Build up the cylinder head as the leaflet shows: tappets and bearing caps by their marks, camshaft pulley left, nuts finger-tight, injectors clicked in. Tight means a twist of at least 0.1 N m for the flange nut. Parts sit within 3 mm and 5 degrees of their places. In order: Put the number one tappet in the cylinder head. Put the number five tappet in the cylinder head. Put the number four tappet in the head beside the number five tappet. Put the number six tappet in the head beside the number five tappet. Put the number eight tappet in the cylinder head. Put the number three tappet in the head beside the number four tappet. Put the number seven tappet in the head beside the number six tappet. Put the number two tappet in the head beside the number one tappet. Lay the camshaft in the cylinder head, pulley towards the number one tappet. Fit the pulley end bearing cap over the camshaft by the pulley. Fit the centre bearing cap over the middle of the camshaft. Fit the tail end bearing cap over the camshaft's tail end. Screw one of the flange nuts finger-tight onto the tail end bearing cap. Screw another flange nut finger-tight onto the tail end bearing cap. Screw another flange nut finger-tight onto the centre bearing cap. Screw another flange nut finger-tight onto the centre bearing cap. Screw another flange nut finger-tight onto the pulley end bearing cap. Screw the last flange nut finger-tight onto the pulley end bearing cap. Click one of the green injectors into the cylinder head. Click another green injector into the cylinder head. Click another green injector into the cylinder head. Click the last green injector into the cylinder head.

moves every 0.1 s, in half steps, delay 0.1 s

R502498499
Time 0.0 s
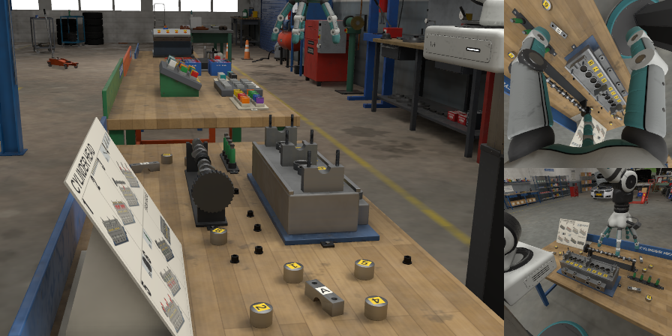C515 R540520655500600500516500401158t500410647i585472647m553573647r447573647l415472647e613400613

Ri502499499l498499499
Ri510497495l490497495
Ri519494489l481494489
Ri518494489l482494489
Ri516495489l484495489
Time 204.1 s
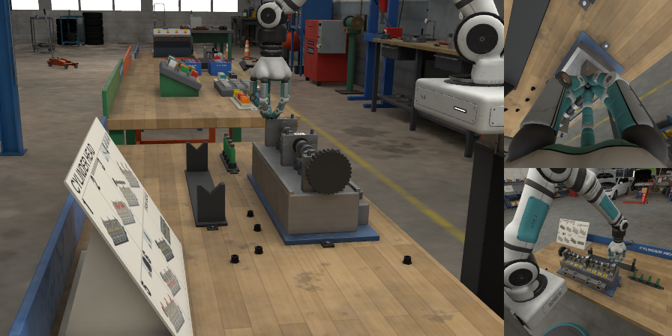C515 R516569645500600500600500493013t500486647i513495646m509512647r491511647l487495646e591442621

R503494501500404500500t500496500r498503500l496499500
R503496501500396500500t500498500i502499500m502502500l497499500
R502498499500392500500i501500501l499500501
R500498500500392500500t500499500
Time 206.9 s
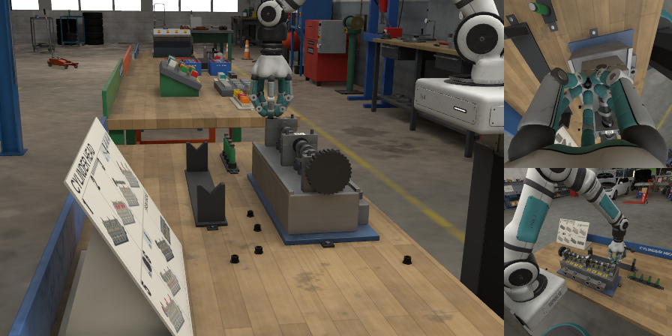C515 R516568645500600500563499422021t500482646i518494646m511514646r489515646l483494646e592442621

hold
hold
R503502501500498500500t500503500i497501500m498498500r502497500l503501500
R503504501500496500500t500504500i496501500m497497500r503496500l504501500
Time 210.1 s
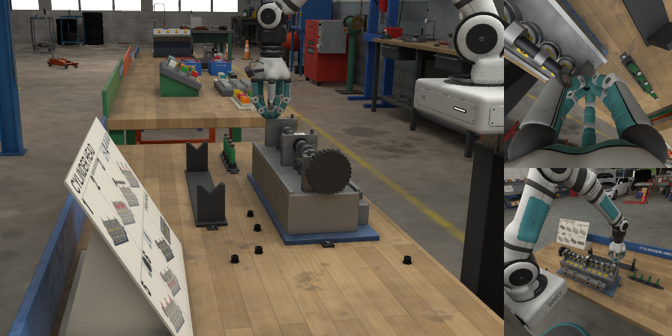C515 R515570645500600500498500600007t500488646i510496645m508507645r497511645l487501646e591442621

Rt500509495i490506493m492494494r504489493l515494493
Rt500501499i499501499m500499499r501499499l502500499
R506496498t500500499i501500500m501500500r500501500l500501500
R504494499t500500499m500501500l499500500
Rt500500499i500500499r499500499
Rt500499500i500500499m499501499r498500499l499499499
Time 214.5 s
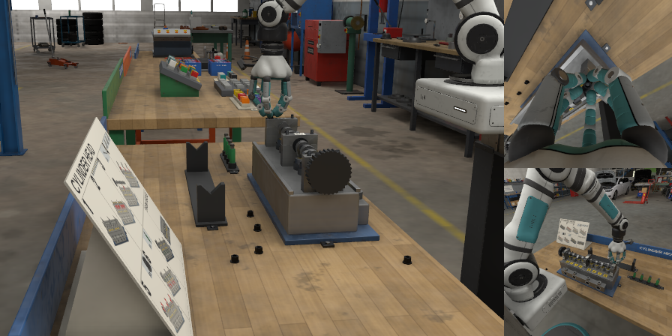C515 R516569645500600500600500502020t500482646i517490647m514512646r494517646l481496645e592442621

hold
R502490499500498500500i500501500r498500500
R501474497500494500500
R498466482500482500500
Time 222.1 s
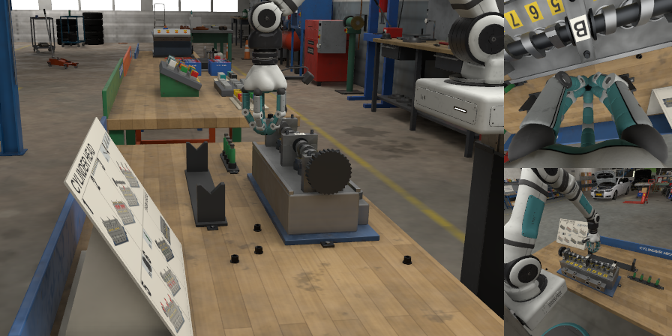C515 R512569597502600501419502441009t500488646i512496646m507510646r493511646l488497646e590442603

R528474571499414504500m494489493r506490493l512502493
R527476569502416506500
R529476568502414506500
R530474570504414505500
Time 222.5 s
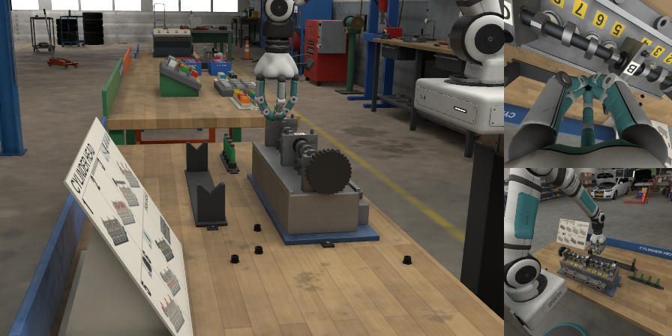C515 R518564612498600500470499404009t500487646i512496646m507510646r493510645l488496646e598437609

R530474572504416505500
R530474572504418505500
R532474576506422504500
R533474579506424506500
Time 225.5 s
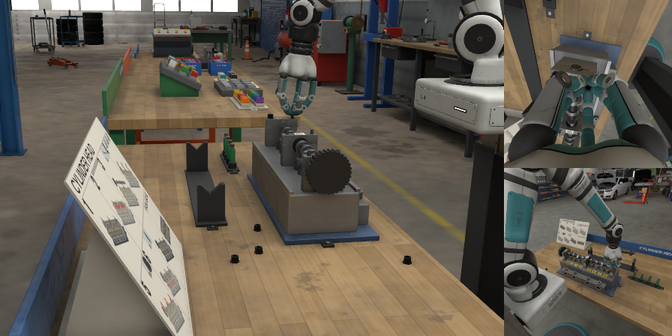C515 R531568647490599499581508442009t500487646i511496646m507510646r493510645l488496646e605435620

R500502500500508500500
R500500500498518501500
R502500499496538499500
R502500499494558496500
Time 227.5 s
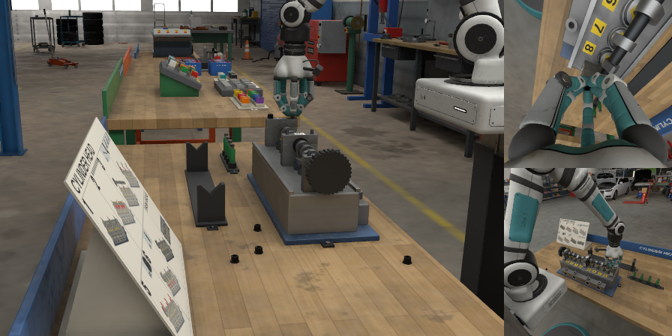C515 R530568647500600500409500542009t500488645i510496646m507509646r492511646l488493646e601437620

R503498501498604501500i489504493l512507492
R503498501500606500500
R503500501500604500500
R503498501500604500500
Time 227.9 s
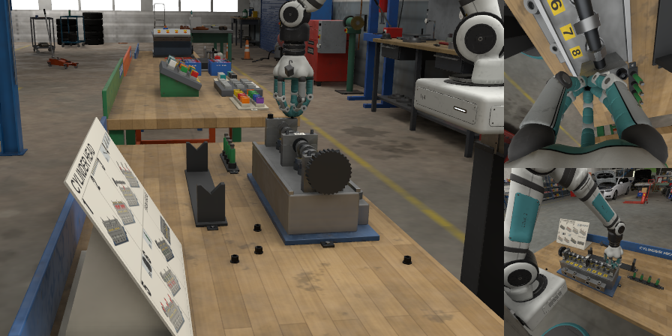C515 R530569647500600500465500594009t500488645i510496646m507510645r492511646l488494646e601437620

R504498501500604500500l512508492
R504498501500604500500
R504498501500604500500
R504498499500604500500
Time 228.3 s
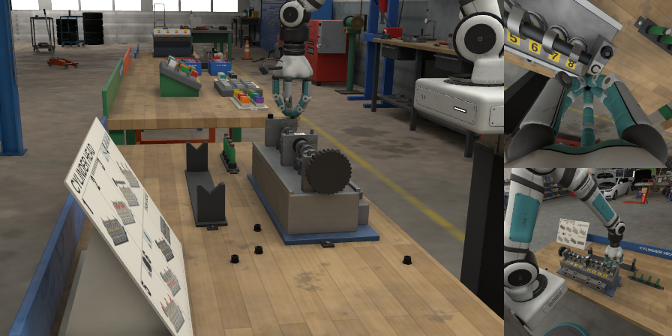C515 R530569647500600500540500592009t500488645i510496646m507509645r493511646l488494646e601437621

R504498499500604500500r503487493l512509492
R504498499500604500500
R504498499500604500500i490504494
R504498499500604500500
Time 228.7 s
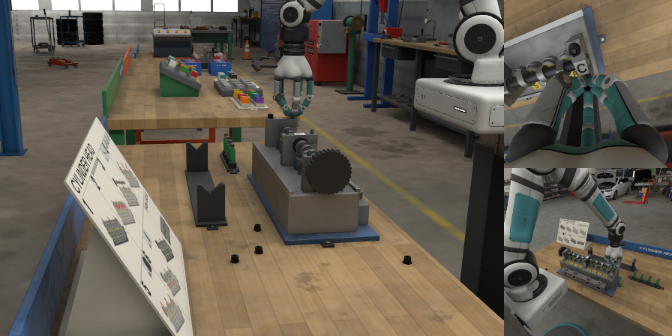C515 R530569647500600500593500538009t500488645i510496646m507509645r493511646l488495646e601437621

R504498499500598500500
R503498497501562502500m492492494r502486493l511510492
R503498497
R503498497500502500500
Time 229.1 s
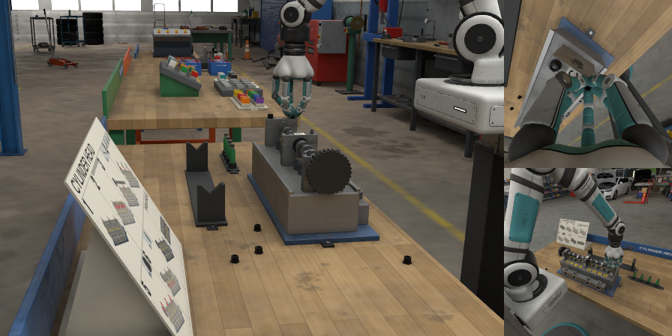C515 R530569647499600500598501482009t500488645i510496646m508509646r493511646l488495646e601437621

hold
R502498499500500500500
hold
hold
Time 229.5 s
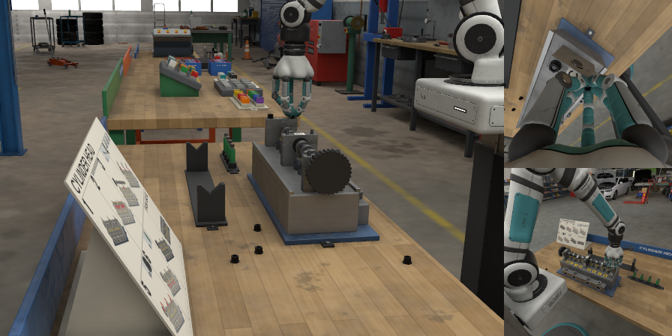C515 R530569647500600500598500481009t500489645i510496646m508509646r493511646l488495646e601437621

Ri491504495m491493494l511511492
R502498499500500500500
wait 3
Rt500507496i492503495r503486493l512508492
R501498497500502500500t500503498i496502498m496497497r501493497l506505496
Rt500499500i500500501m501500500r500499500l500501500
R501498497500496500500i501500500r499500500l499500500
R501496497500486500500m500501500r499500500l499500500
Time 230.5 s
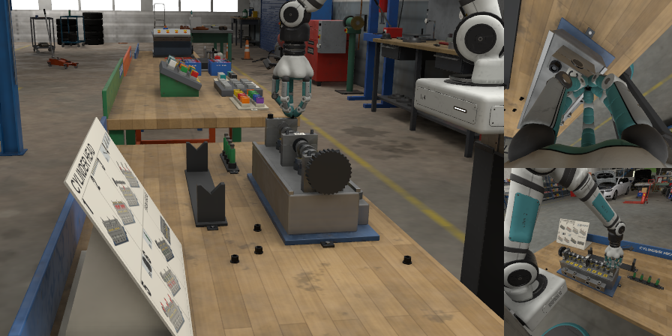C515 R530569647500600500598500481010t500488645i511496647m508510646r493512646l487495646e601437621

R501496497500458500500t500499500i500500499r499501500l499500500
R502494499500430500500i501500499m500501500r499501500l498500500
R502494499500410500500t500497500i501499499m501502499r498502500l497499500
R502494499500400500500
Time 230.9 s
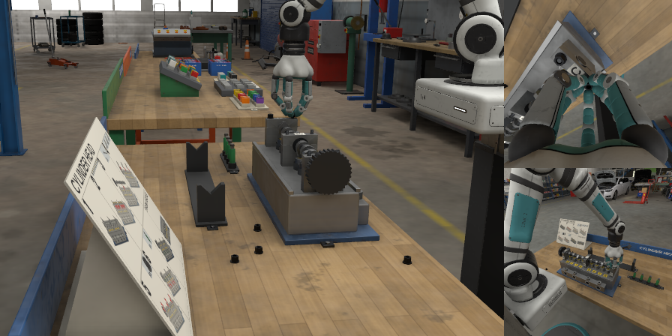C515 R530568647500600500599500510014t500486646i514496647m509512647r492513647l486495647e601437620

R502496499500396500500t500499500i501499499r499501500
R503498501500394500500i500499500
R503500501500394500500t500499500i503499500m500501500
R503500501498396501500m500501501r499500500
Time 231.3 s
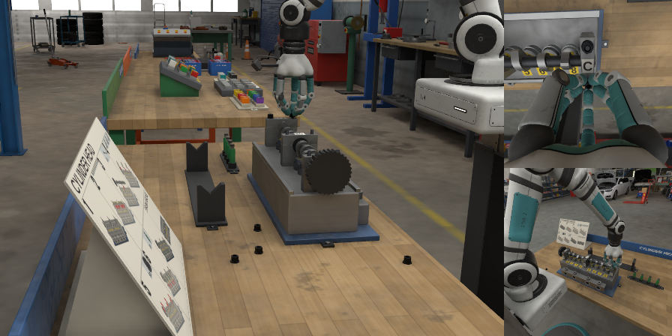C515 R530567647500600500565500576018t500484646i514495646m510513646r490515647l483494647e601437620

R503498501498396501500t500498501
R503498501500394500500
R502498499500394500500
R502498499500394500500
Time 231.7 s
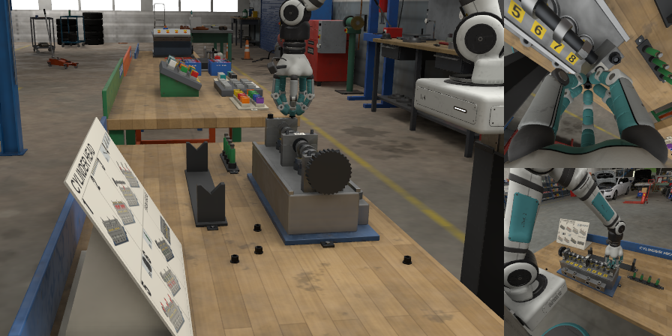C515 R530568647500600500493500600020t500482646i517494646m510514647r490515647l483494647e601437620

R502498499501396502500
R503498501501396502500
R503498501500394500500m500501500
R503500501500394500500
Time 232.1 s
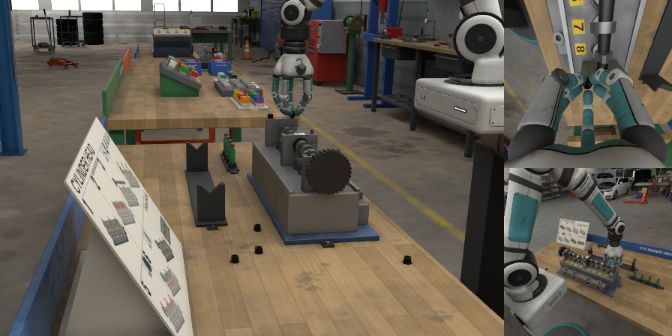C515 R530567647499600500425500566020t500482647i517494646m510514647r489515647l483494647e602436620

R502500499500396500500
R502498499502396499500
R502498499502394499500
R503498501500394500500
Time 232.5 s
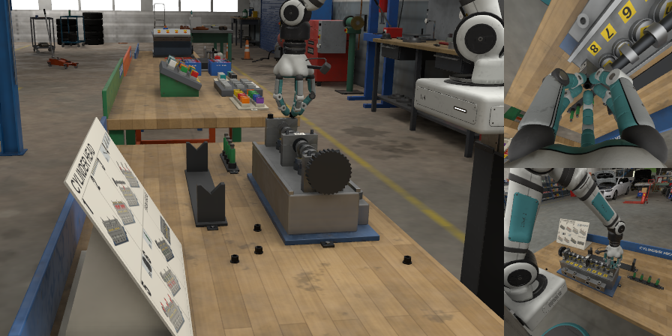C515 R530568647500600500400500494020t500482647i517494646m510515647r489515647l483494647e601437620

R503498501500396500500
R501498502500396500500
R502498499500394500500
R502500499500394500500
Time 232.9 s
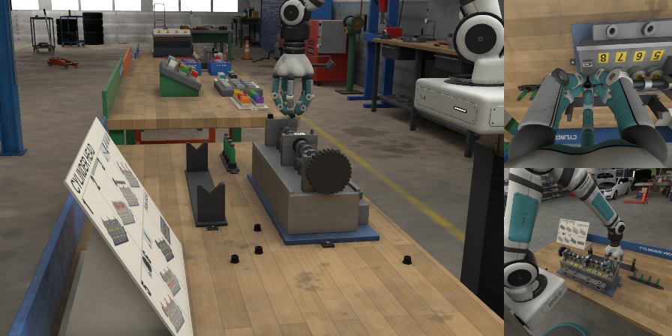C515 R530567647500600500426500432020t500482647i517494646m510515647r489515647l483494647e601437620

R502500499500396500500
R503498501500396500500
R503498501501394502500
R503498501501394502500
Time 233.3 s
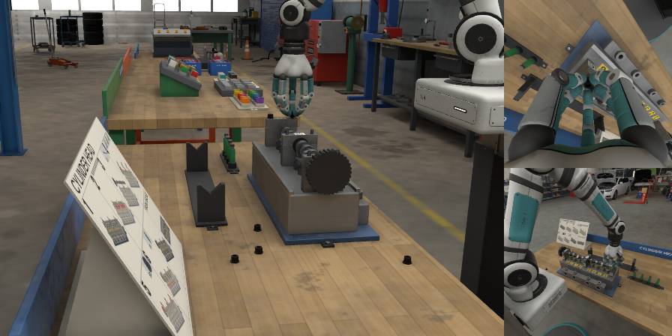C515 R530568647500600500505500400020t500482647i517494646m510515647r489515647l483494647e601437620

R502498499500396500500
R502498499500396500500
R503498501500414500500
R503498501500454500500
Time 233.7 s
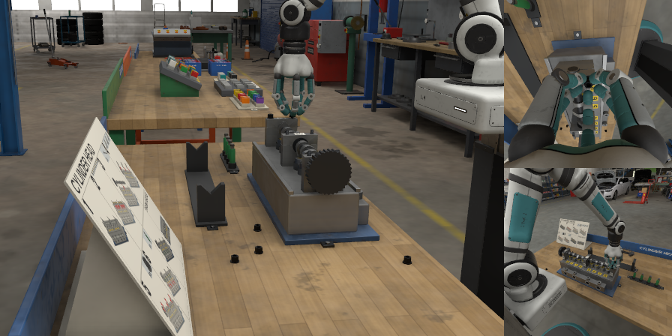C515 R530568647500600500574500432020t500482647i517494646m510515647r489515647l483494647e601437620

hold
hold
hold
hold
hold
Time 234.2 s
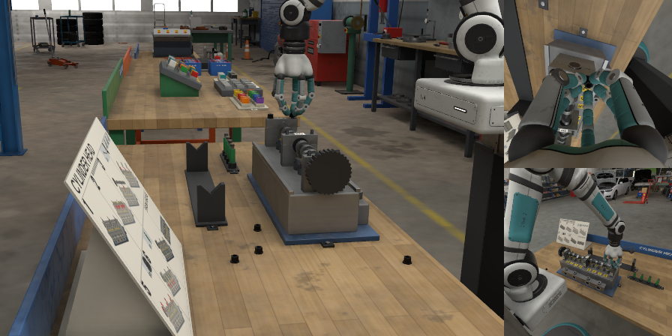C515 R530568647500600500586500449020t500482647i517494646m510515647r489515647l483494647e601437620

R504498501
hold
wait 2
R503502501500498500500t500503500i498501501m499497500r502498500l503501500
R503506501500496500500t500505500i496502501m498496500r503496500l505502500
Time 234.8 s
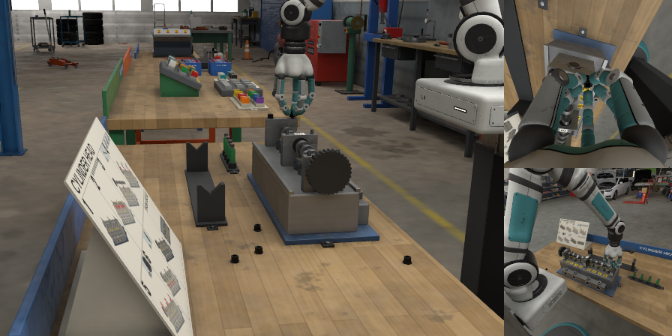C515 R531567647500600500586500449020t500482647i517494646m510515647r489515647l483494647e602436620

R502504499500500500500t500505500i496502500m497496500
R502502499500506500500t500505500i494502500m497496500r503496500l505502500
R502500499500522500500t500500499i496501500m497496500r503496500l505502500
R503500501500542500500i499500499m500499499l501500499
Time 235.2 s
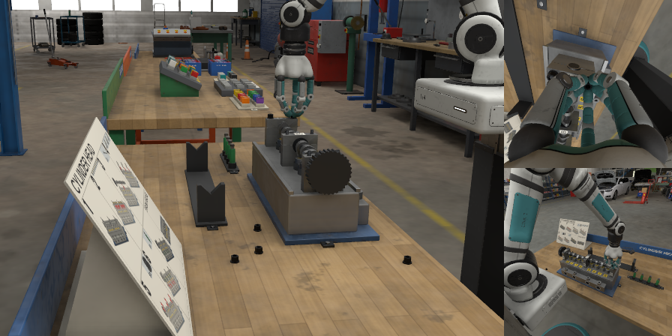C515 R531568647500600500584500446012t500486648i514495648m508511647r492511647l487496647e601437620

R503500501500568500500t500506496i492503494m495493495r504494495l508502495
R503500501500590500500t500512494i485506490m491489491r508489491l514504490
R502498499500602500500t500516492i481508487m489485488r510485487l519505487
R502498499500604500500t500514493i482507488l518505488
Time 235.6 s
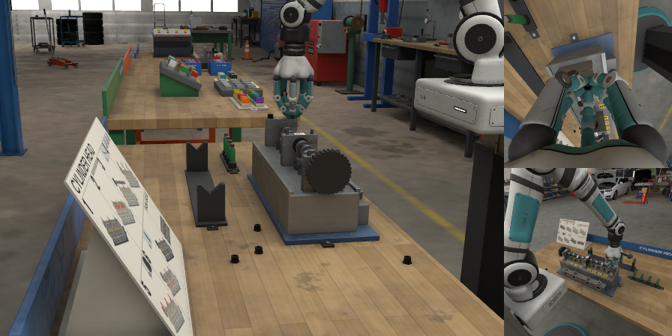C515 R531569647500600500544500410009t500487646i513495647m507510646r493510646l489497646e601437621

R504496501500604500500r510486489l518504489
R504496501500604500500
R504496499500604500500
R504496499500604500500
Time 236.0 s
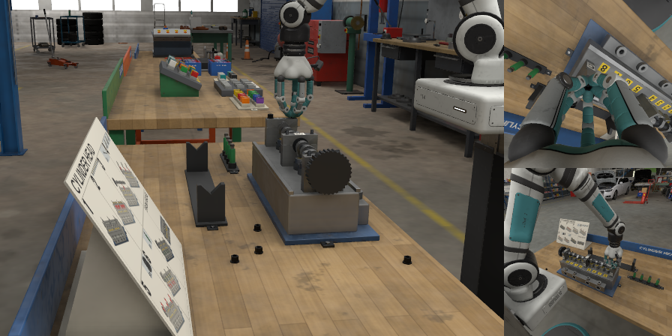C515 R530569647500600500469500405008t500488646i512496646m507510646r493509646l489497646e601437621

R504498499500604500500
R504498499500604500500
R504496499498604501500
R504496499498604501500
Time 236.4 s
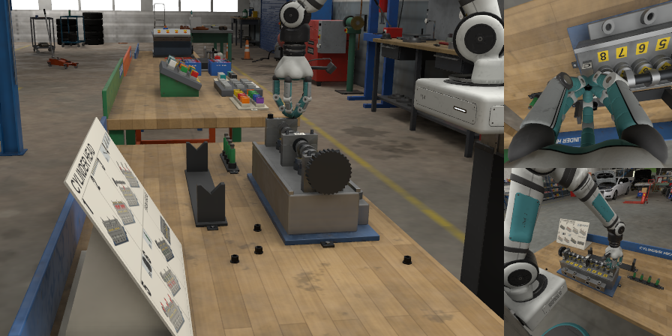C515 R531569647500600500411500453008t500488646i512496646m507510646r493509646l489497646e601437620

R504496499500604500500l518503489
R504496499500602500500
R504498499500602500500
R504496499500604500500
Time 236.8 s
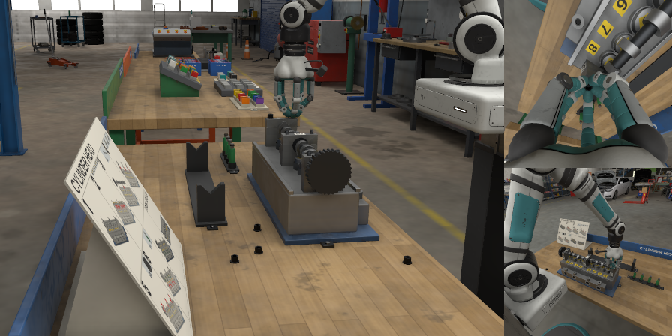C515 R531569647500600500404500528008t500488646i512496646m507510646r493509646l489497646e601437621

R501496497500604500500
R501498497498604501500
R502496499498604501500i482507489m491484489l518502489
R502496499500604500500
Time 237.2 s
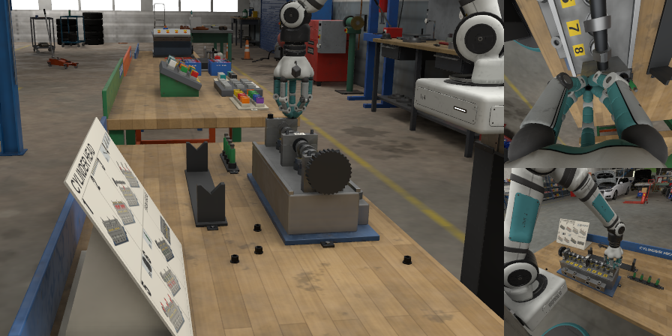C515 R531569647500600500451500587008t500488646i513496646m507511646r493509646l489497646e601437621

R502498499500604500500
R502498499501604502500
R502496499500604500500
R502496499500604500500
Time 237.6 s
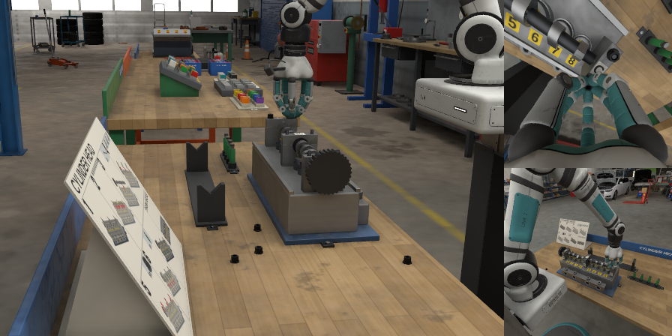C515 R531569647500600500525500597008t500488646i513496647m507510646r493509646l489497646e601437621

R502498499500604500500
R502498499500604500500
R502498499500604500500
R502498499500604500500
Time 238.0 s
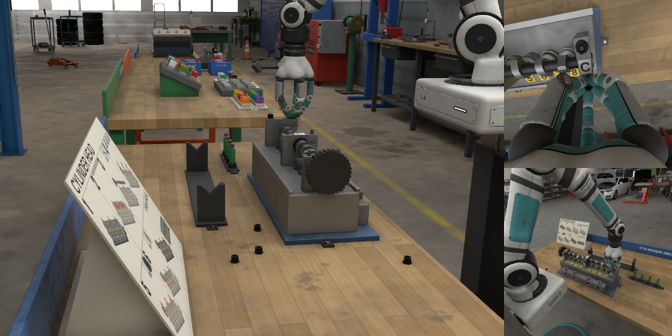C515 R531569647500600500585500552008t500488646i513496647m507510646r493509646l489497646e601437621

R502498499500604500500
R503498501500594500500
R503498501500556500500
Ri481507487m491484489r511486489l517502489
